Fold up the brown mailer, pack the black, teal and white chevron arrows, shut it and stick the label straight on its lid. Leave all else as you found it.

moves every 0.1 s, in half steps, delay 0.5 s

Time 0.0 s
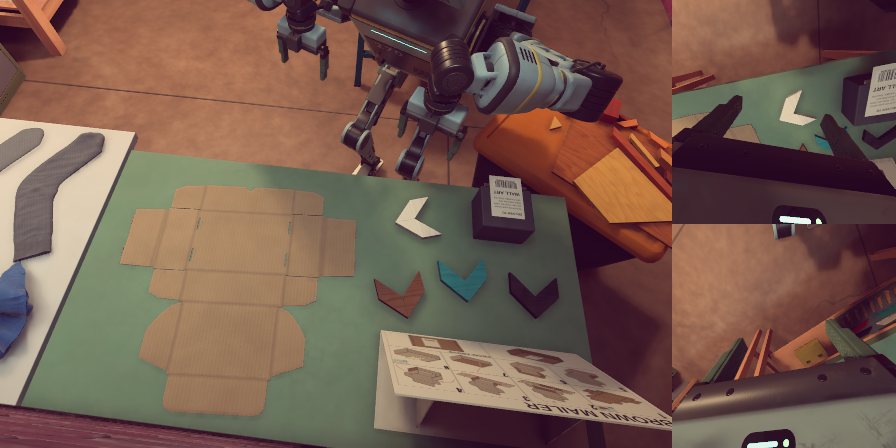C563 R485691464500600499585499448110e432654518 L554681393500600500585500447110e629647399

hold
B501499501
B503496503
B506493506
B509489509
B512485512
B515481514
B517478517
B520475519
B522473522
B524471524
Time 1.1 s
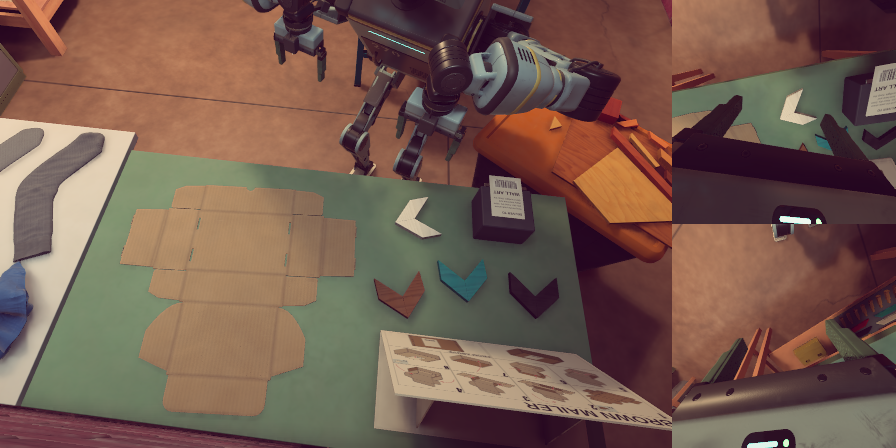C563 R483691462500600499586500449110e429654515 L553681392500600500586500449110e627647399

B526469525
B528466527
B529464528
B530463530
B531463530
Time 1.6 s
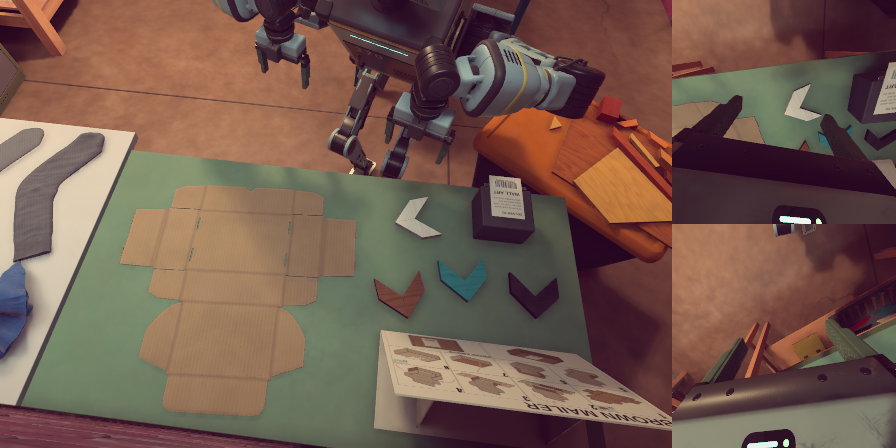C563 R471691454500600499589500455110e414654503 L546681389500600500589500454110e620647401

B532462531
B532462531
B531462530
B530463530
B530463529
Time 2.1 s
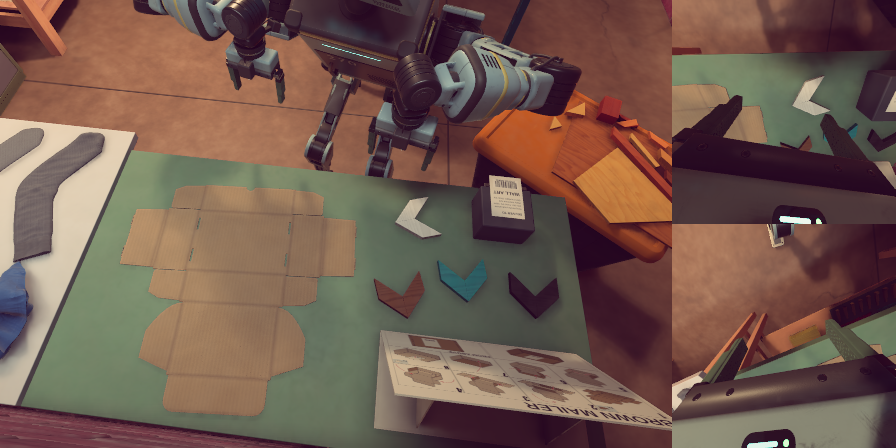C563 R456691440500600499594499465110e394654483 L537681383500600500593500464110e609647403

B530464529
B528466527
B526468526
B524470524
B523472522
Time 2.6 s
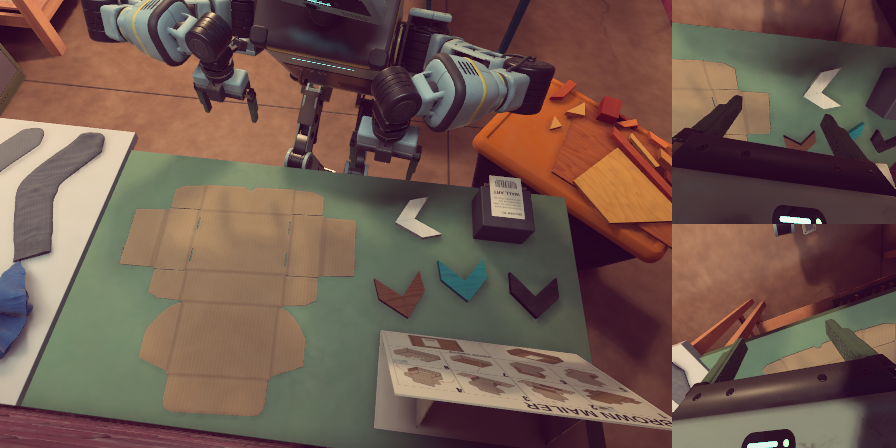C563 R440691423500600499597499476110e374654458 L527681375500600500597500475110e597647403

B520475520
B518479517
B515482515
B512485512
B509488509
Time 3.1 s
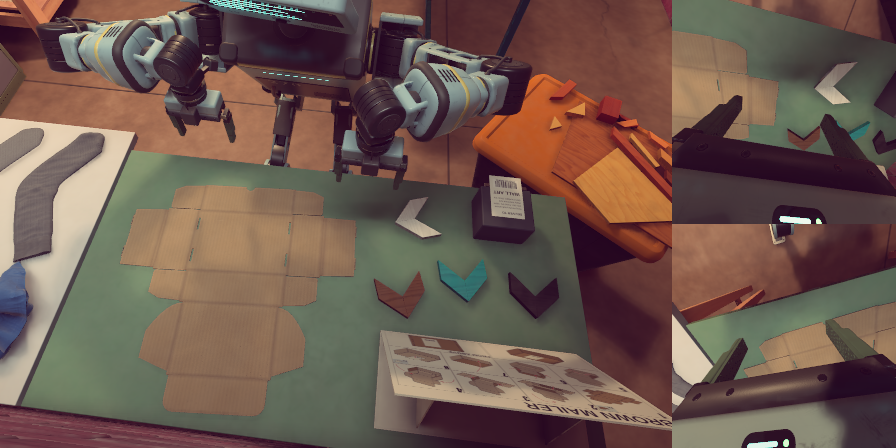C563 R428691406500600499599499486110e359654435 L520681368500600500599500485110e586647402

B506492506
B503496503
hold
hold
hold
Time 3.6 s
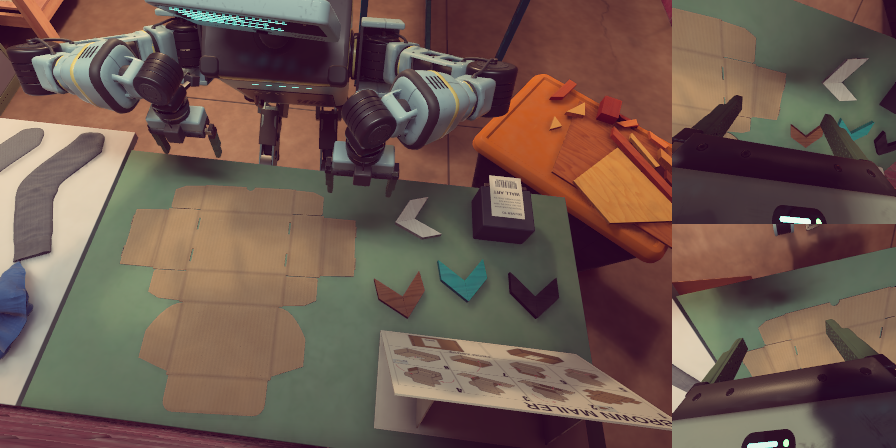C563 R422691395501600500600499492110e351654419 L516681362500600500600500491110e580647401

hold
hold
R481514493500500500476 L489522513500500500476
R460526485500500500460 L478544527500500500460
R451532483500500500460 L472556531500500500460
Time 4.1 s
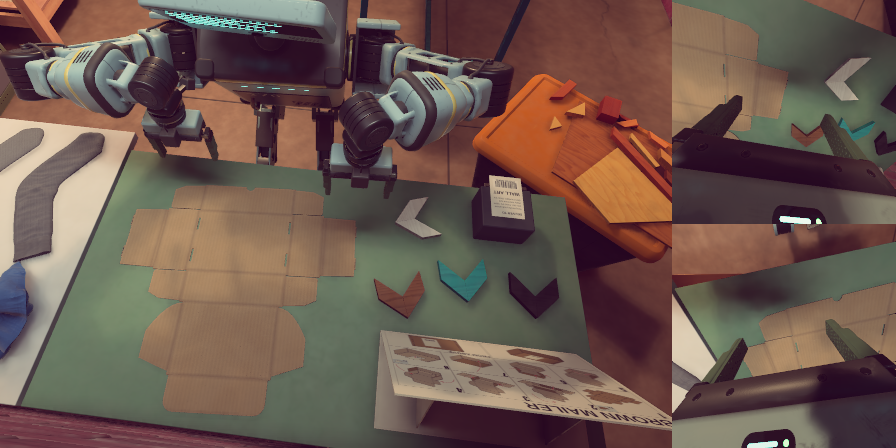C563 R421691393501600499600499493110e349654417 L515681362500600500600500492110e578647401

R453532482500500500460 L472554531500500500460
R455534483502500501460 L472554531500500500460
R455534483502500501460 L472554531500500500460e495506493
R453536482500500500464 L474556532500498500464
R453540482499500502465 L474562530500498500465
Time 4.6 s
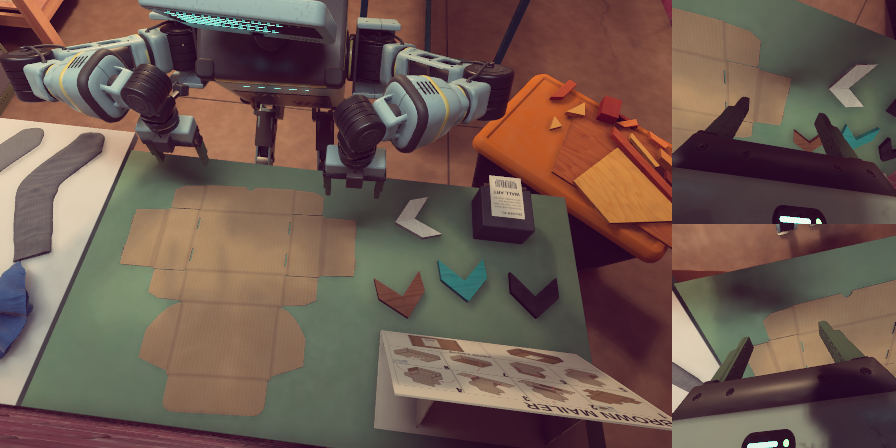C563 R415695391501600499600499493085e346656418 L512687365500600500600500492085e579648401

R462562486e478528523 L480582523
R472580489e482530518 L485594517
R485560495500500500500 L491566509
R496528500 L496530505
hold
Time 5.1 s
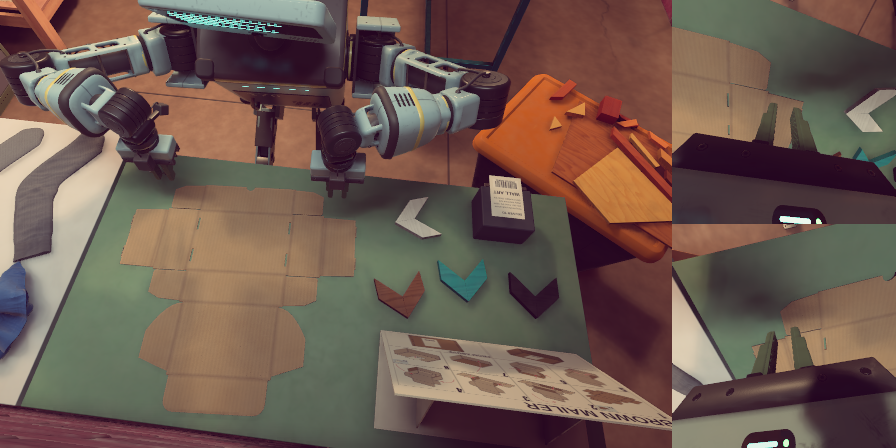C563 R403704386501600500600499493013e339664424 L504702374500600500600500493013e578651398

hold
L501500498
hold
R500500500
hold
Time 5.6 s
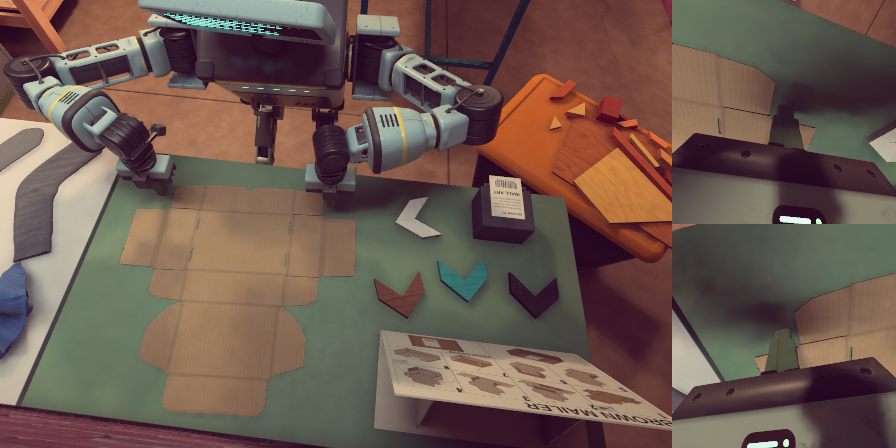C563 R398718384500600500600500493000e335671428 L502718377500600500600500493000e577659395

R500506496 L501506503
R499516488500498500500 L500518504500498500500
R500522487500496500500 L500526504
R501524494 L499526502e499504497
R501518498 L500518500
L500508500
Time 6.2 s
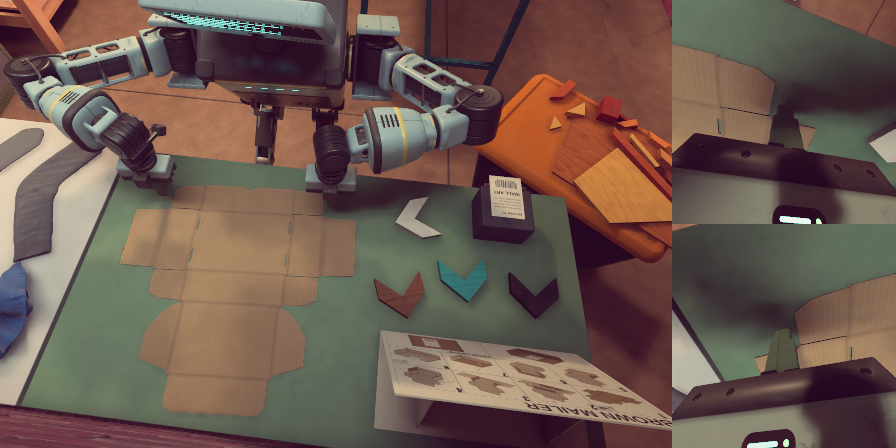C563 R398718384500600500600500493000e335671428 L502718377500600500600500493000e577659395

hold
hold
hold
R500504500 L500504500
R500508500 L500508500
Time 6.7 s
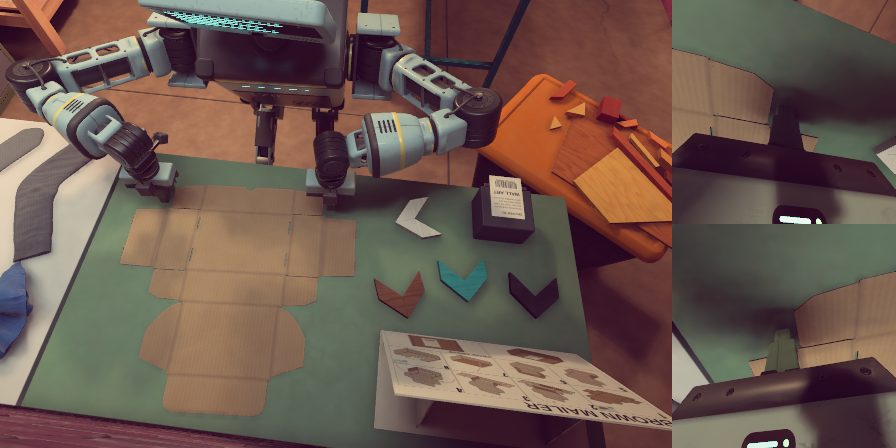C563 R398723382500600500600500495000e336672427 L502723377500600500600500494000e577660394

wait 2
R506506501 L491506500
R515504501500502500500 L485504499
R518504500 L480502499
R515502501 L485500499
R511494501 L491494500
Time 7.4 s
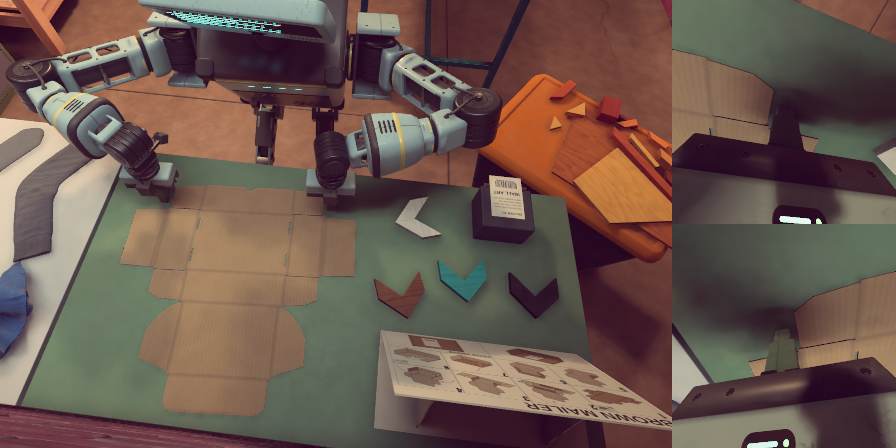C563 R398723382500600500600500494000e336673427 L502723377500600500600500494000e577661394

R509484500 L494482499
R510472498 L491472500
R513468500 L486466502
R518466500 L484466501
R521466497 L479466501
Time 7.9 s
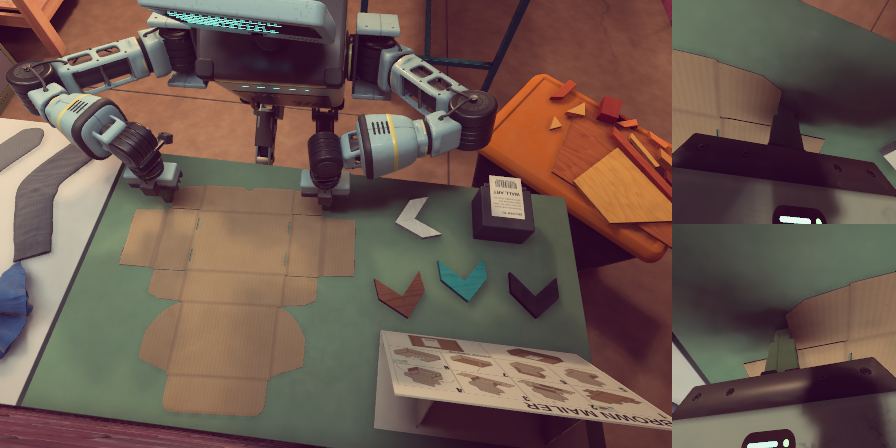C563 R400723382499600500600501493000e337673425 L499723377501600500600499494000e574660392

R526468497 L475466501500502504500
R523476498 L475476501e483480498
R503504499 L498504499e503496504
R478534500500500496500 L523534498500500504500
R468552502500500482500 L532552498501500516500
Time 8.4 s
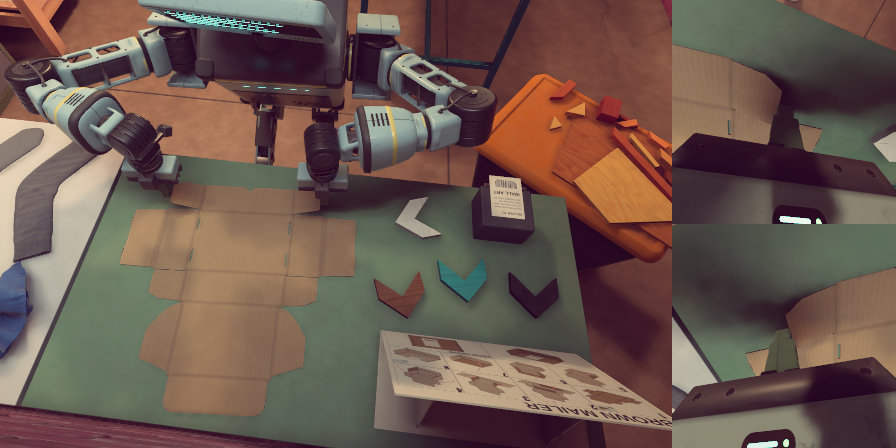C563 R402715382499600500600501493000e338670424 L497716377501600500600499494000e573657393

R472550502500500469500e454536567 L528548498501500530500
R491532500496500467500 L509532500501500534500
R513514500497500470500 L488516501502500532500
R525498499499500470500 L475500501501500530500
R529484496499500470500 L472484502501500530500
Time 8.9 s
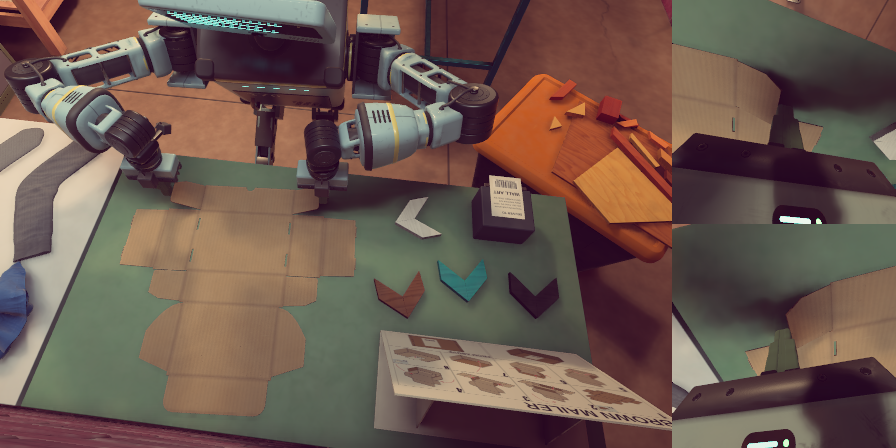C563 R402715382502600500600498494000e339669424 L498716377498600500600502493000e573656393

R532468498499500479500 L468466502501500521500
R544456497499500488500 L458456504502500510500e477478487
R557458497500500500500e524478456 L444458506501502498500
R558462495500500509500e534464443 L441462502500500491500
R564474496499500515500e544462432 L434472503498500486500
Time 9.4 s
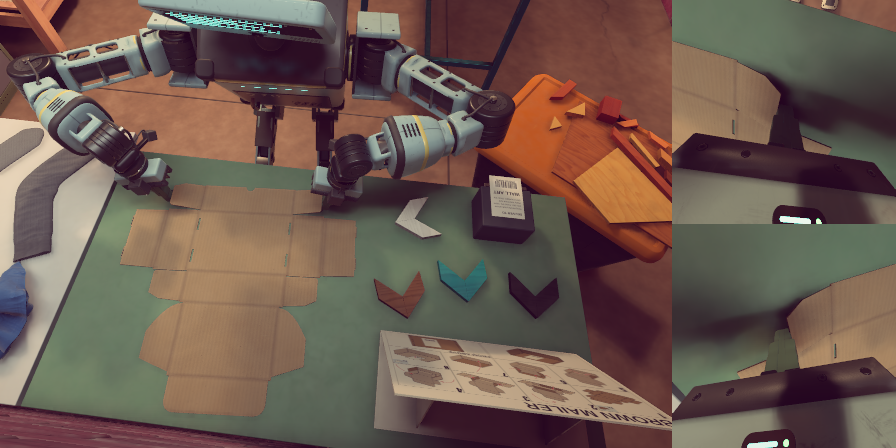C563 R402720382530595498595470494000e331676435 L497721377470595502595530494000e587667400

R569494496500500518500e553474428 L431492504499500484500
R567512495501500512500e551484436 L432510503499500488500
R562526497e540496450 L438526503
R547538499e529510467 L452538503
R534544499e520516477 L465542503
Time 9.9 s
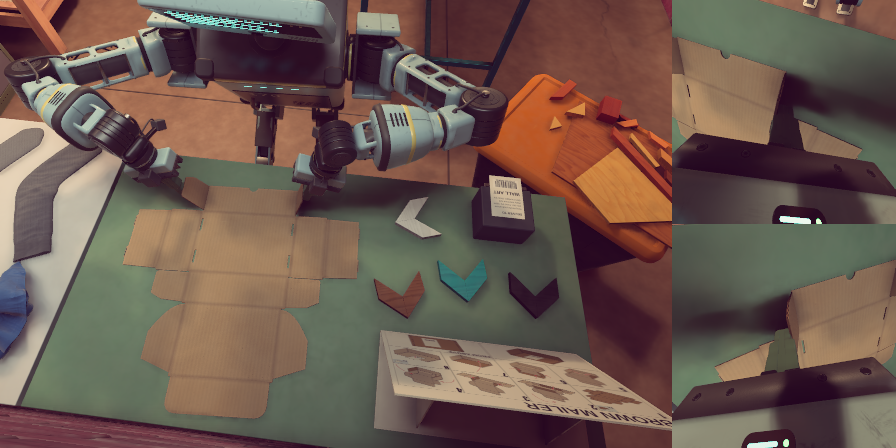C563 R415710381532595498594467494000e335672429 L484711378468595502594532494000e580661396

R522542500 L478540500
R513534500 L487534500
R504520500 L496522500
R500506500 L500506500
R496488500 L506488501
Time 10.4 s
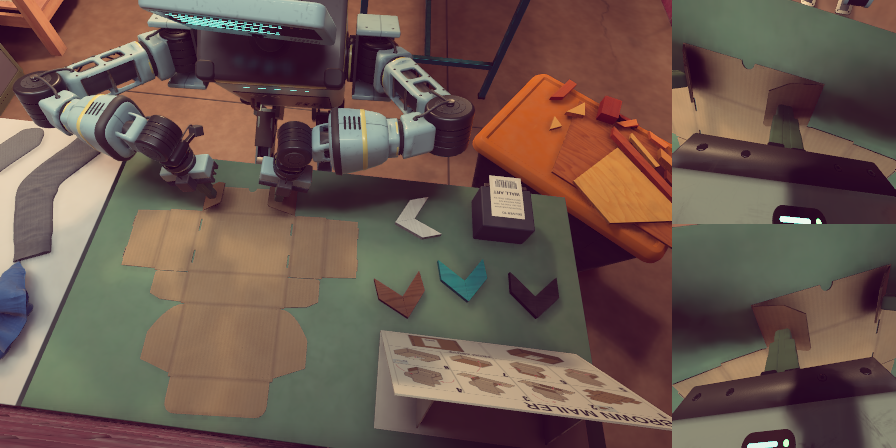C563 R431716380526597498596474494000e347669414 L469716379475597502597525494000e561658387

R487466500 L515468501
R466448501499500502500 L534450499
R449448504500500504500 L550448498499500497500
R434460503501500507500 L566460497501500494500
R424476501501500507500e467490544 L573476491500500491500
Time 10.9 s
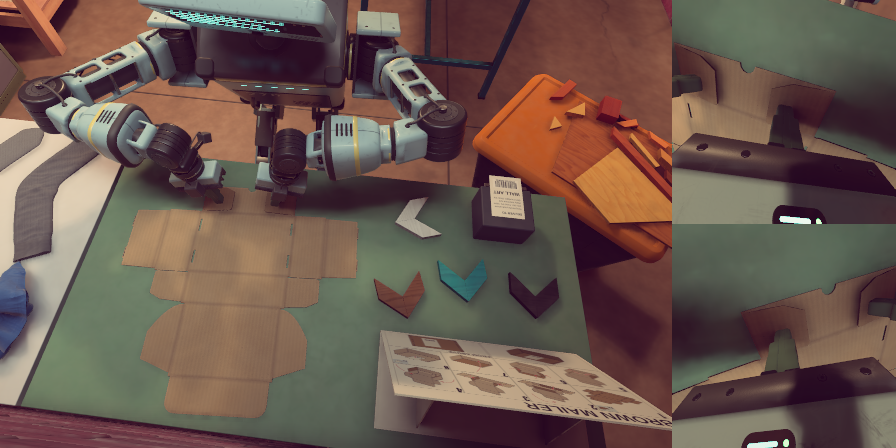C563 R433720380526597498596474494000e348672412 L466721379474597502596526494000e558660385

R422490482e469500541 L574492471
R424498461501500503500e477508529 L572498453
R425504448e488508516 L571502441501500498500
R425506448 L570506438
R423508452501500503500 L569508440500500496500
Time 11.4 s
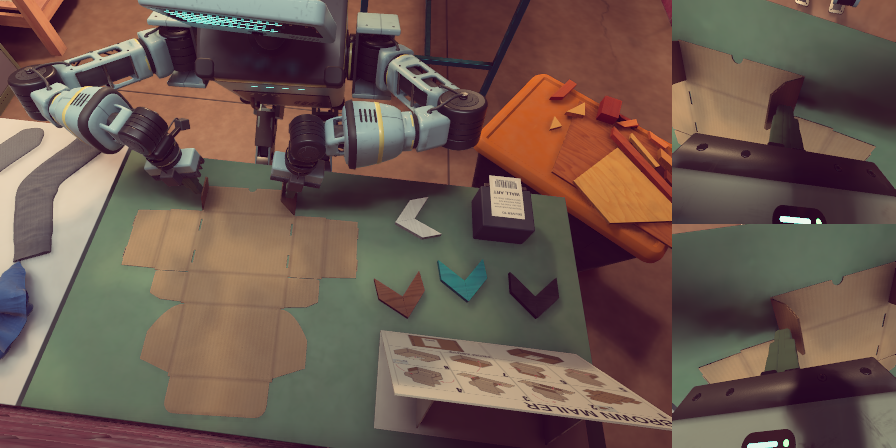C563 R420709381522597498597478494000e343669418 L479710379477597501597523494000e567656390

R423510453501500507500 L569512445499500493500
R423518456499500515500 L570520447500500487500
R424528459500500522500 L571528450499500479500e502502501
R425534462501500525500 L570532452499500475500e495496497
R431534464501500525500e508498488 L564532455497500474500
